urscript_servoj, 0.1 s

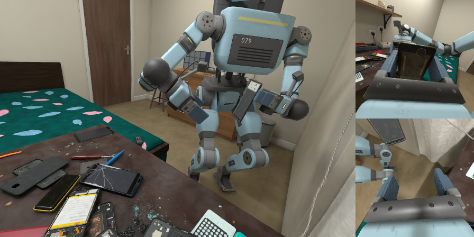R joints 18 42 -6 94 96 -92 115, 559 -391 186, 4 80 -60, 99 -11 -8, 83. L joints 25 -7 -39 82 -73 52 -82, 522 -201 245, -9 -96 25, -100 9 0, 71. Torso joints 307. Camera 1017 -533 351, -91 15 -39, 12 99 10
servoj([0.3129, 0.7281, -0.1011, 1.6348, 1.6692, -1.6118, 2.0044]) # right
rq_move(29) # right
servoj([0.4362, -0.1266, -0.6760, 1.4266, -1.2688, 0.9084, -1.4261]) # left
rq_move(63) # left
set_torso([0.307])

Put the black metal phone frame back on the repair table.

servoj([0.2300, 0.6579, -0.0281, 1.7387, 1.7677, -1.5472, 2.0139]) # right
rq_move(90) # left
